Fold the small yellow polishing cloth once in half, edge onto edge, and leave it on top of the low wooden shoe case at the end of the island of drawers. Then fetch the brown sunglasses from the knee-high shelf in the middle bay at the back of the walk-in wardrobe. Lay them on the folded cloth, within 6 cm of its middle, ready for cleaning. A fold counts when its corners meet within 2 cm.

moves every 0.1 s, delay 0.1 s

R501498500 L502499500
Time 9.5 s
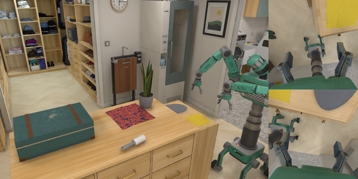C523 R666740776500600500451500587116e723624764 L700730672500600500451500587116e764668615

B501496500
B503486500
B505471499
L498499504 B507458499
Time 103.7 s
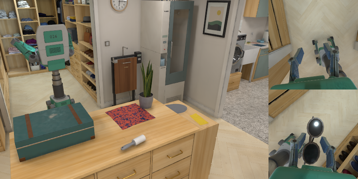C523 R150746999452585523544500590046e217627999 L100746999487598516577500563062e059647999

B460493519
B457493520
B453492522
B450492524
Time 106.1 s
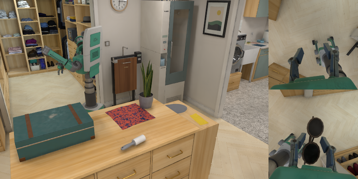C523 R254746999447585495491500600046e308627999 L234746949481598507533500594062e227647878

B430487533
B431488532
B433488532
B435488531
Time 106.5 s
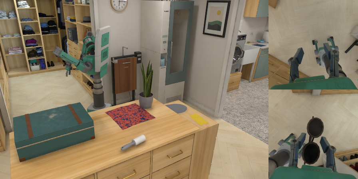C523 R279746999448585490481500598046e329627999 L266746934480598505524500597062e266647863

B437489530
B439490529
B441490528
B443490527
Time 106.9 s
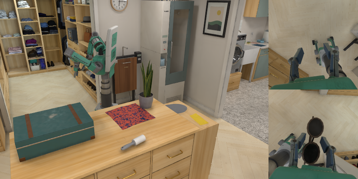C523 R305746991449585484471500596046e353627999 L298746923480598503513500599062e312647851

B447491525
B449491524
B452492522
B455493521
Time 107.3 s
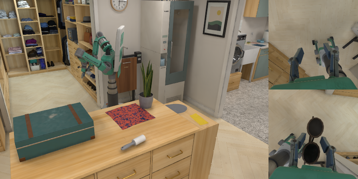C523 R325746985451585480464500593046e369627999 L324746917479598501506500600062e342647846

B459493519
B462493518
B465494517
B468495515
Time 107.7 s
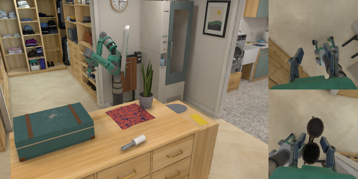C523 R338746982452585478459500591046e379627999 L340746914479598500501500600062e360647844

B473496513
B477497511
B480497509
B484497507
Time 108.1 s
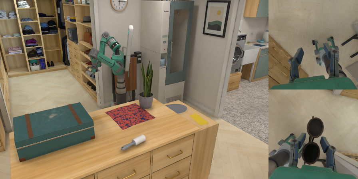C523 R349746980453585476455500589046e389627999 L355746912479598499497500600062e379647843

B488498506
B492499504
B496499502
hold
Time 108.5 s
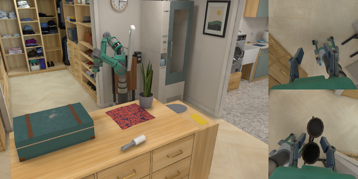C523 R353746979453585475454500589046e392627999 L359746911479598499496500600062e385647843

hold
hold
hold
hold
B497500500
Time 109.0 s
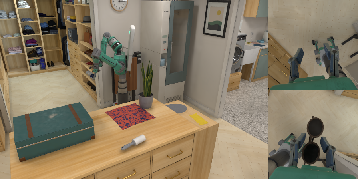C523 R353746979453585475454500589046e392627999 L359746912479598499496500600062e385647843

B492501501
B487502501
B483503501
B478503501
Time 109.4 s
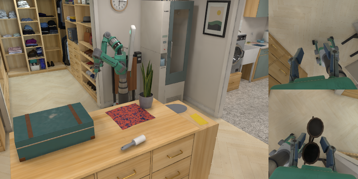C523 R356746979453585475454501589046e395627999 L362746911480598499495500600062e388647842

B473503502
B468504502
B464505502
B460505503
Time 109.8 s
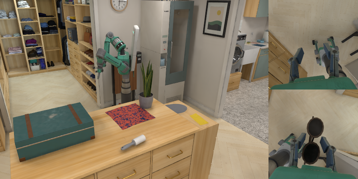C523 R367746977453585475454501589046e406627999 L374746910480598499495500600062e400647841

B456505503
B452506503
B448507504
B445507504
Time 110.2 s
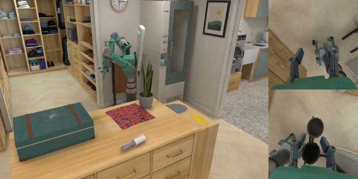C523 R386746975453585475453501588046e425627999 L393746907480598499494500600062e420647839

B442508504
B439508504
B436508504
B433508505
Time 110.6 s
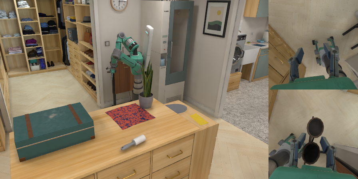C523 R412746972454585474452501588046e449627999 L420746904479598499493500600062e447647836

B432509505
B430509505
B429509504
B428509505
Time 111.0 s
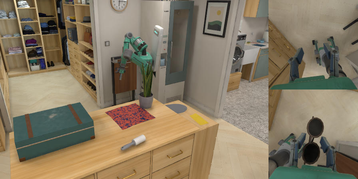C523 R445746969454585473450500587046e486627999 L455746901479598498491500600062e488647833

B428509505
B427510505
B426510505
B428509505
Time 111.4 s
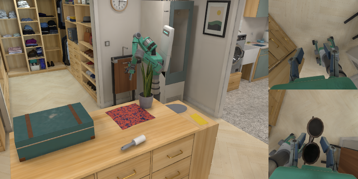C523 R474746966455585473449501586046e510627999 L483746899480598498490500599062e513647832

B428509505
B428509505
B430509505
B432509504
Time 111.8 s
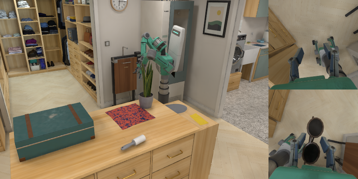C523 R509746964455585472448500585046e548627999 L521746896479598498488500599062e555647830

B434509504
B436508504
B439508504
B441507504
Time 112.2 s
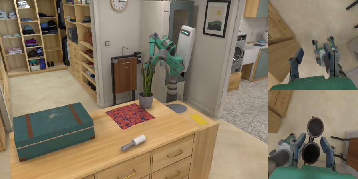C523 R538746962455585471447500585046e576627999 L550746895479598497487500599062e586647829

B445507504
B448507504
B452506503
B456505503
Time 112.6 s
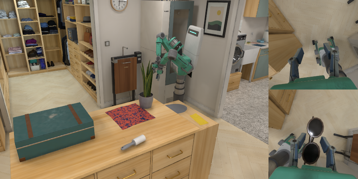C523 R563746961456585471446500584046e598627999 L575746894479598497486500599062e610647828

B460505503
B464505503
B468504502
B473504502
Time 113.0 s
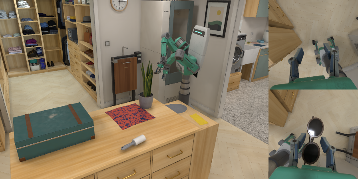C523 R578746960456585470445500583046e611627999 L591746894479598497485500599062e624647828

B478503501
B483502501
B487502501
B492501501
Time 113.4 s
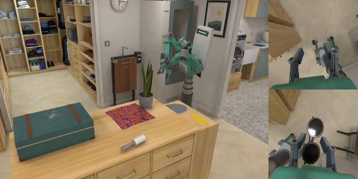C523 R589746960456585470444500583046e622627999 L602746893479598497484500599062e636647828

hold
B499503501
B499509502
B499516504
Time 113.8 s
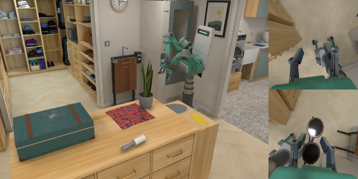C523 R590746960456585470444501583046e623627999 L604746893480598497484500599062e638647828

B498522506
B497528508
B496534510
B495539511
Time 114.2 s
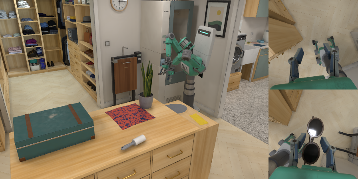C523 R593746947457585469443501582046e625626999 L608746881480598496482500598062e644647813

B495544513
B494549514
B494553515
B493557517
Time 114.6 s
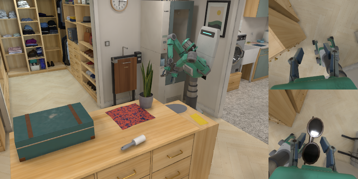C523 R598746924458585467439501579046e628626979 L616746858480598495478500598062e656647790

B492561518
B492564518
B492567519
B492568520
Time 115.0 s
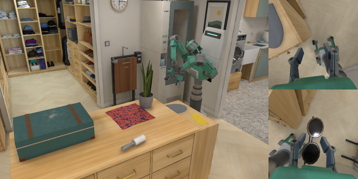C523 R607746892460585465435501576046e634627949 L629746827480598494473500596062e672647762

B491570521
B491572521
B491572521
B491571521
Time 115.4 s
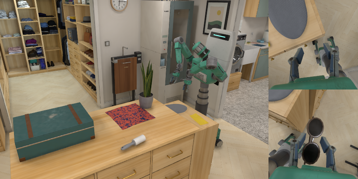C523 R618746861462585463431501572046e640627924 L643746798481598493467500595062e688647739

B491570520
B491570520
B492568520
B492565519
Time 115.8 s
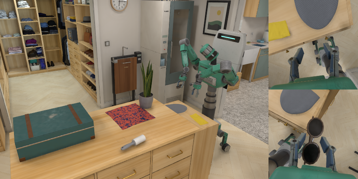C523 R634746822465585460426500567046e653627883 L664746761481598492461500592062e715647702

B492562518
B493559517
B494555516
B494551515
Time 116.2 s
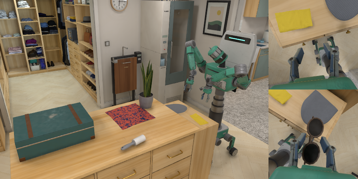C523 R647746796467585459423500563046e661627861 L680746736481598491456500590062e730647683

B494547514
B495541512
B496535510
B497530509
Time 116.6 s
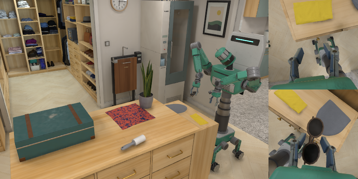C523 R659746774468585458420500560046e670627841 L694746715482598491453500588062e747647665

B497525507
B498518505
B499512503
hold
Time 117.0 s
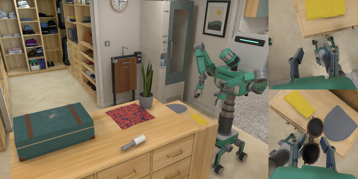C523 R667746762469585457419500558046e676627828 L703746704482598490450500587062e757646655

hold
hold
hold
hold
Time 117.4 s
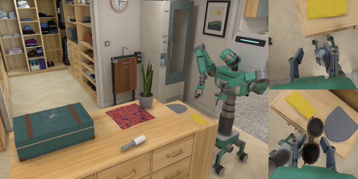C523 R666746762470585457419501558046e676627828 L703746704482598490450500587062e757647655

hold
R500502491500496500500
R498505482500492500500
R495509473500488500500
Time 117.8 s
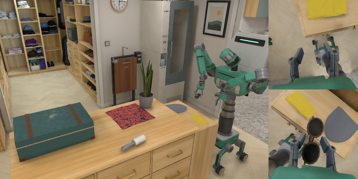C523 R666747759471585455416501555046e674628825 L703746704482598490450500587062e757647654

R494511466500485500500
R495512463500484500500
R495512462499483501500
R494512462499483501500
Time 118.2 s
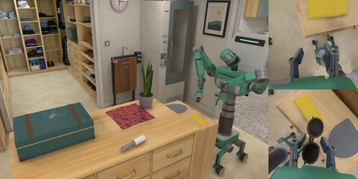C523 R663753744482585451406500535046e669636815 L703746704482598490450500587062e757647654

R494512462500483500500e489521475
R494512462500483500500e493521473
R494512462499483500500
R494512462499483500500
